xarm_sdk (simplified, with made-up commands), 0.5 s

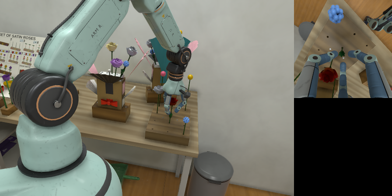R 215 -464 75, 0 0 -100, 34 94 0, 31, tips 0 -24 147, 21 12 147, -20 12 146. Base. Camera -524 -73 570, 83 -31 -47, -31 -95 7
arm.set_servo_cartesian([214.7, -463.8, 75.0, 179.8, -0.2, 160.1])
arm.set_gripper_position(186)
arm.move_thumb(0.0, -23.7, 147.0)
arm.move_index(20.6, 11.6, 146.8)
arm.move_middle(-20.1, 11.9, 146.4)
base.move(0.0, 0.0, 0.0)

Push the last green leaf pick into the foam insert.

arm.set_servo_cartesian([216.8, -465.0, 47.9, 180.1, 0.1, 160.0])
arm.set_gripper_position(187)
arm.move_index(20.5, 10.9, 146.7)
arm.move_middle(-20.2, 12.0, 146.3)
